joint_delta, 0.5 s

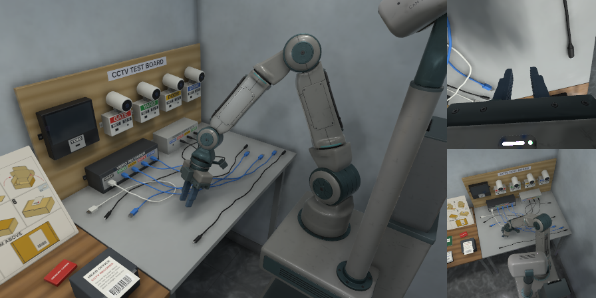R joints 16 23 44 127 5 19 -52, 444 231 77, 13 39 -91, -95 32 0, 28. Torso joints 422. Base. Camera -84 785 717, 49 -71 -51, -81 -59 3

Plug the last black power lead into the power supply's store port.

R488491587553482514433500 B500500500
